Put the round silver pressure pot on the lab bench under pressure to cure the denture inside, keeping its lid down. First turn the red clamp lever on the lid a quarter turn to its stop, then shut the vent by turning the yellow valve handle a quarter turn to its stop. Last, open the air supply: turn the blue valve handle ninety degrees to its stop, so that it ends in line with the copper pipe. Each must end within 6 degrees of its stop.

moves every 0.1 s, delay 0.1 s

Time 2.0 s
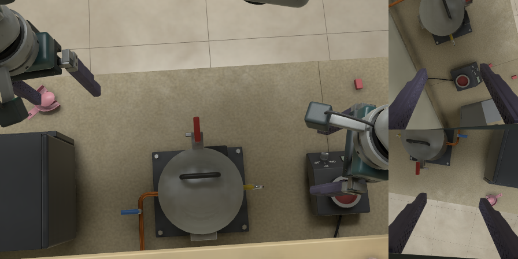C581 R456646283512599490401511490080e418598334 L549649258484599495521508598080e598603298

hold
R500502500 L500502500
R500506500e500506500 L500506500e500506500
R500513500e500514500 L500513500e500513500
R500520500e500520500 L500520500e500520500
R500525500e500522501 L500525500e500524500
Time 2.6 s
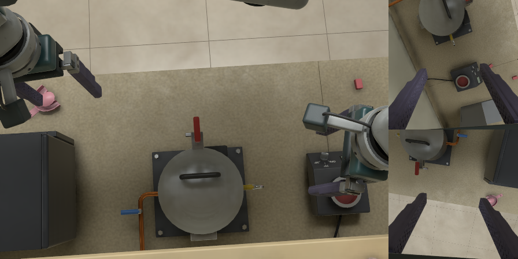C581 R456650283512599490401511490080e418603334 L549653258484599495521508598080e598608298

R500529500e500523501 L500529500e500526501
R500524500e500521501 L500524500e500522500
R500520500e500519500 L500520500e500520500
R500520500e500520500 L500520500e500521500
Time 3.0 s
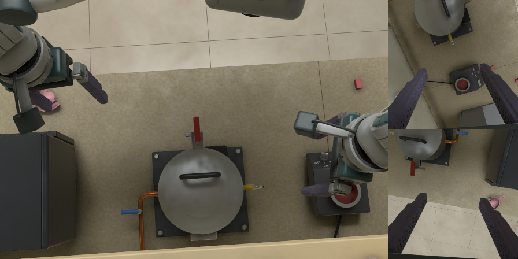C581 R456660283512599490401511490080e418611335 L548662258484599495521508597080e597617298

R500521500e500521500 L500521500e500522500
R500521500e500521500 L500522500e500521500
R500520500e500521500 L500521500e500520500
R500520501e500520500 L500520500e500520500
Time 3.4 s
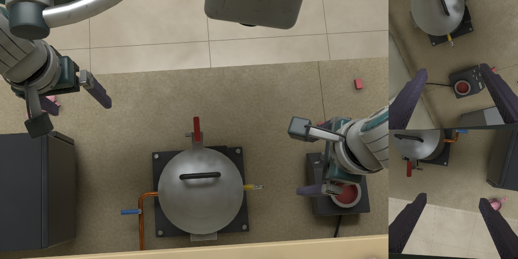C581 R456669283512599490401511490080e418619335 L549672258484599495521508598080e598625298

R500521500e500521500 L500520500e500521500
R500521500e500521500 L500520500e500521500
R500521500e500522500 L500521500e500521500
R500520500e500521500 L500520500e500520500
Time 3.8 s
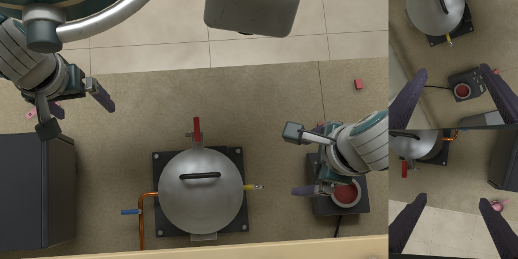C581 R456677283512599490401511490080e418628335 L549679258484599495521508598080e598634298

R500521500e500521500 L500521500e500521500
R500520500e500521500 L500520500e500521500
R500518500e500521499 L500518500e500520500
R500513500e500520499 L500513500e500516499
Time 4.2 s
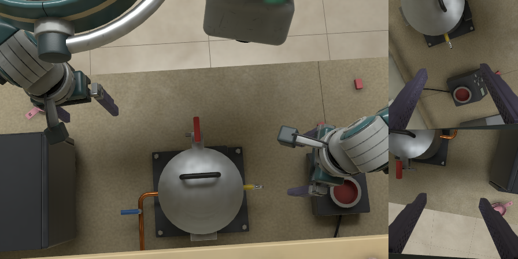C581 R456684283512599490401511490080e418636335 L549687258484599495521508598080e597642298

R500507500 L500507500
L500502500
L500500500
hold
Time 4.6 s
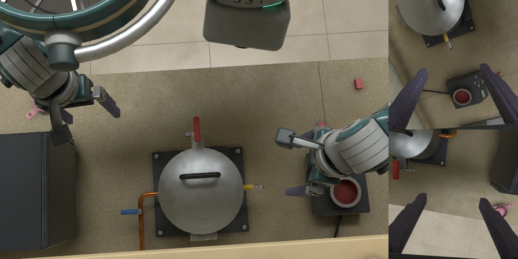C581 R456687283512599490401511490080e418639334 L549689258484599495521508597080e598644298

hold
R500500500
L496503503499503501460
L487510510498510502460
L476517518495518504460
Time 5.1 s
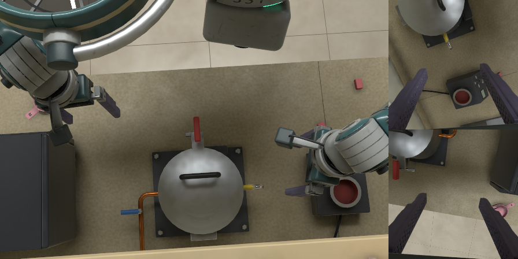C581 R456687283512599490401511490080e418639334 L547691260483598495526510596080e598645298

L468522524493525506500
L464525526491530508465
L463526526489532508500
L464526526488533507500
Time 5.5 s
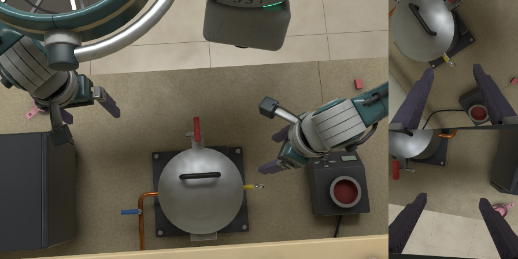C581 R456687283512599490401511490080e418639334 L534700269472596491557524578046e598653301

L464526525487533507500
L464527523486532507500
L464528522485531507500
L465529519484529507500
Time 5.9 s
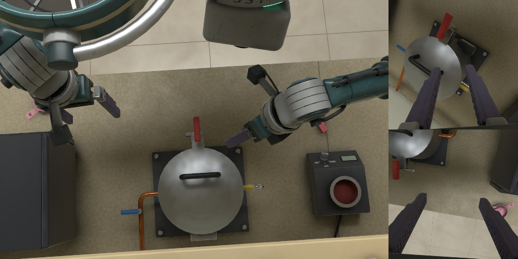C581 R456687283512599490401511490080e418639334 L521709278461591489579540546038e597661303

L466531516484527506500
L470531511487521504500
L475529505491514503500e485512503
L482525500495507502500
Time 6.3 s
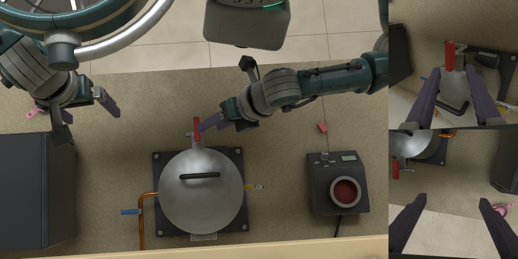C581 R456687283512599490401511490080e418639334 L508721284450586487586551509038e591669306

L487521498
L491515498
L495508498
hold
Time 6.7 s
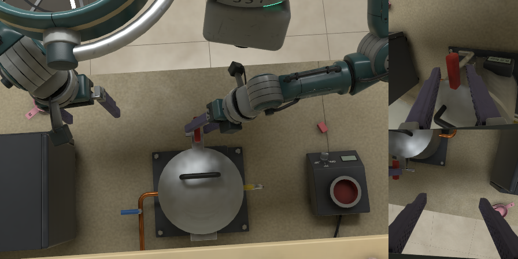C581 R456687283512599490401511490080e418639334 L503729283449585487585552504038e587671306

hold
hold
L501500500500500500474
hold
L500500500
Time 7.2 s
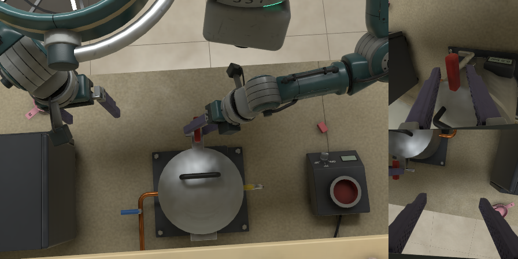C581 R456687283512599490401511490080e418639334 L503729283449585487585552504038e587671306

hold
hold
hold
hold
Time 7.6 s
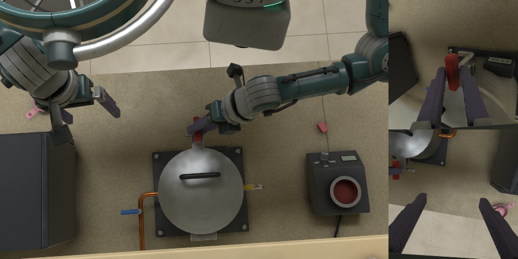C581 R456687283512599490401511490080e418639334 L503729283449585487585552504022e587671306

hold
L500500500502498501500
L500500500505492503500
L500501500510484504500
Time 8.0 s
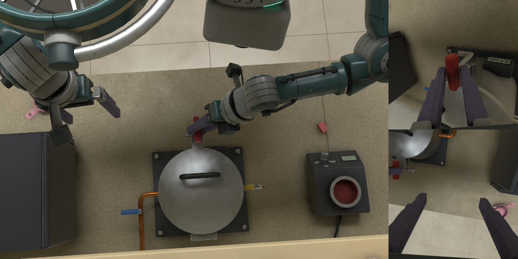C581 R456687283512599490401511490080e418639334 L503729283450586487585551509021e587671306

L500501500514477505500
L500501501516473506500
L499501501517471507500
L499502501518470507500
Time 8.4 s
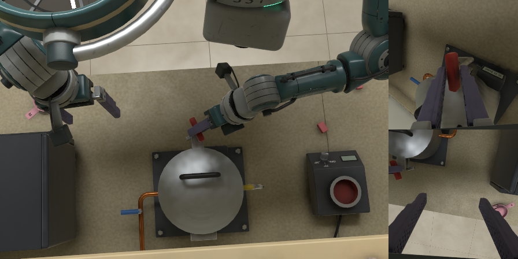C581 R456687283512599490401511490080e418639334 L504729283450585486570550551021e586675310

L499502501520469507500e498509508
L499502501520467507500
L499501500521465506500
L499501500521465506490
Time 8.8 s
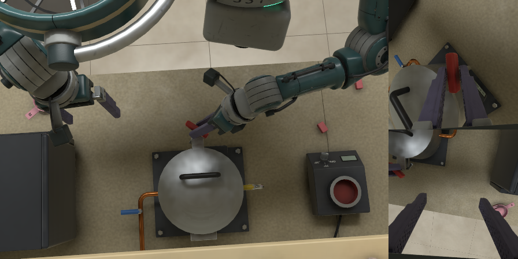C581 R456687283512599490401511490080e418639334 L504729283450585487535534587019e585679313

L499501500521465507500
L499501500519468506500
L499501500516472505500
L499501500512479503500
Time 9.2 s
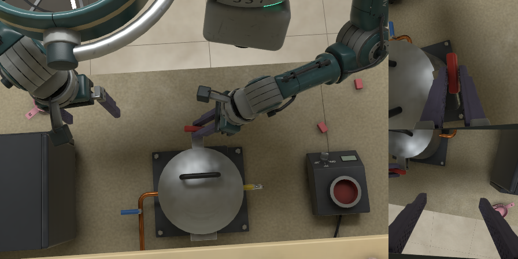C581 R456687283512599490401511490080e418639334 L504729283449585488498513599016e583683317

hold
L499501500501496501500
hold
hold
hold
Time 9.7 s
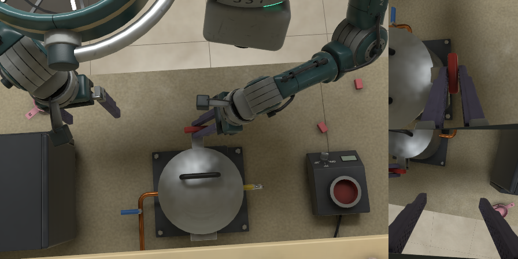C581 R456687283512599490401511490080e418639334 L504729283449585488489508599016e582683318

hold
L500501500500498501540
L500501500500498501540
L500501500499499501540
L499500500499499501540
L499500500499500500532
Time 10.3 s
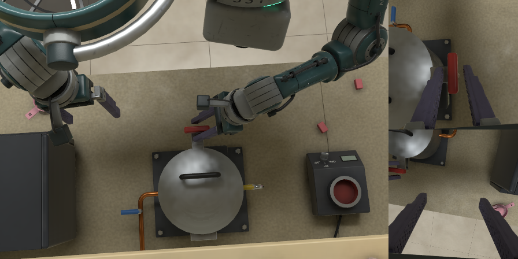C581 R456687283512599490401511490080e418639334 L504729283449585487488508599039e582684319

hold
hold
hold
L502493500e500502502
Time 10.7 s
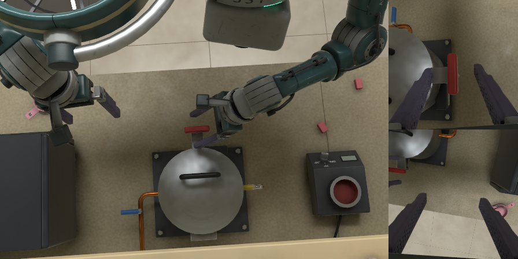C581 R456687283512599490401511490080e418639334 L503729283449585487489508599062e582684319

L506480502e501503504
L514473499497503499500
L526478490490510495500
L535489481482518491500
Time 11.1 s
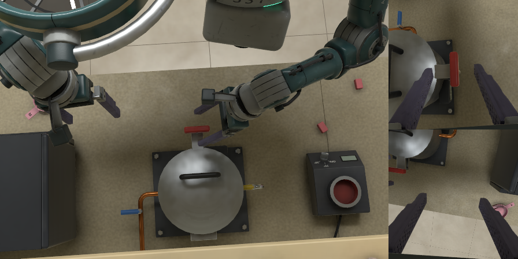C581 R456687283512599490401511490080e418639334 L510721281451585483497517598062e585683319

L537499476477524487500
L535505475476527485500
L533508474476528484500
L532510475477528483500
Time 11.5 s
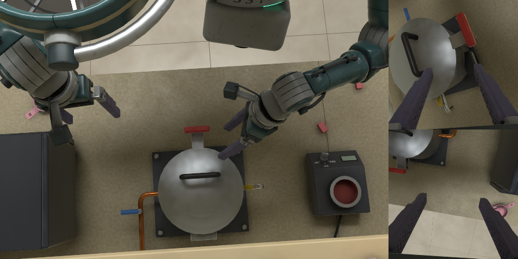C581 R456687283512599490401511490080e418639334 L524723271459587471537544582062e595678316

L530512476477528482500
L529513475477529480500
L528514475478528479500
L527516474480527478500
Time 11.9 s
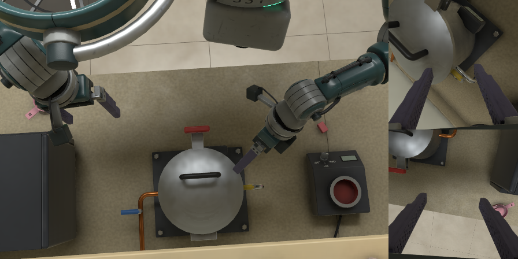C581 R456687283512599490401511490080e418639334 L535728261469585458575549545062e601674315

L526519472481527477500e504490494
L521522471483525478500e498493492
L515525472486520482500e491498493
L507526476491513488500e485503494
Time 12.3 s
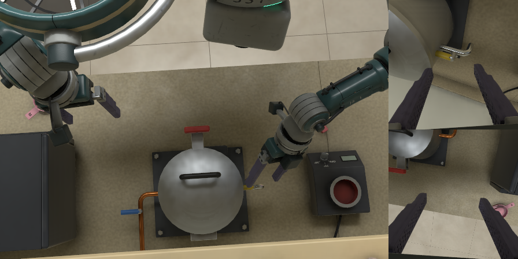C581 R456687283512599490401511490080e418639334 L542736251477583449594533512062e600671312

L501523481495507494500
L497517488
L497510495500500500500
hold
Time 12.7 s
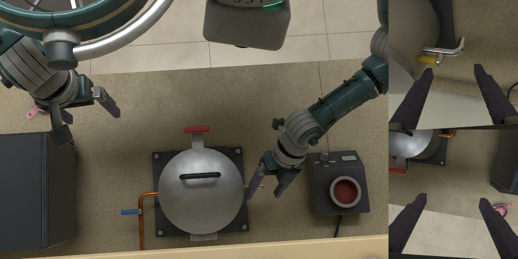C581 R456687283512599490401511490080e418639334 L542743246478582447596529504062e595673311

hold
hold
L500501504
L499502507
L498502511
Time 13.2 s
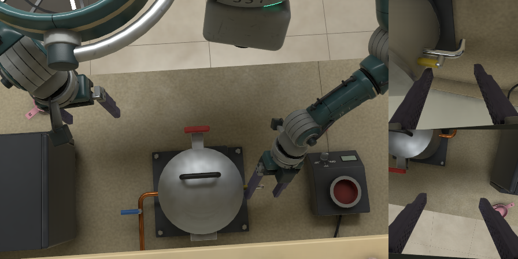C581 R456687283512599490401511490080e418639334 L542743247478582447596529505062e595673311

L499501512
L500502516
L502503518
L505504518
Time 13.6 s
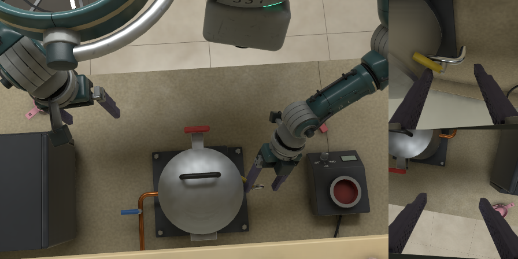C581 R456687283512599490401511490080e418639334 L542743252478581446595529505063e598675314

L507504516
L506503510
hold
hold
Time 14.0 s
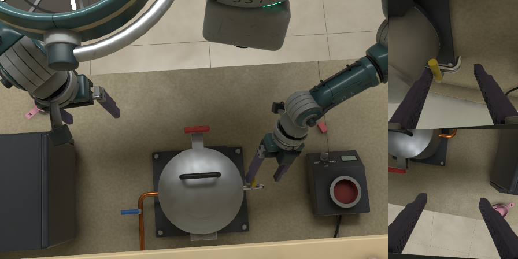C581 R456687283512599490401511490080e418639334 L543744256478582447595529505063e600676316

hold
R502512492498507499460 L503489504
R503526483497516498460 L505476508
R505538474495525497460 L509461511e522483499
R506543470494531496500 L511456513
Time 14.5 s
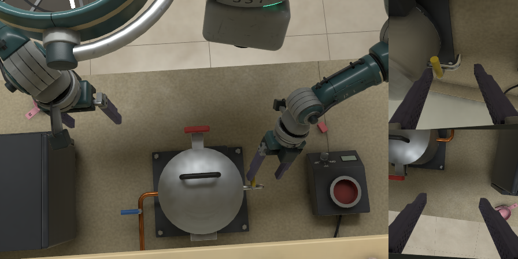C581 R457693279512598486401513503080e419642333 L545738258478582447596529505062e605672316

R506545468492534494460 L511459512
R505545468491536492466 L509466510
R505544468491536491500 L505480506
R505543468491536489500 L502491502
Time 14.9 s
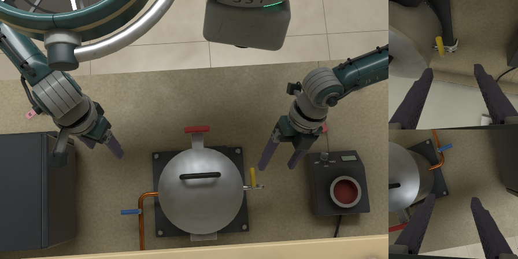C581 R458711267511595472413523545045e422653330 L549723262478582447596529505062e612667317

R505543468491535488500
R505542469491534487500
R505544468491534485500
R505543468491533484500
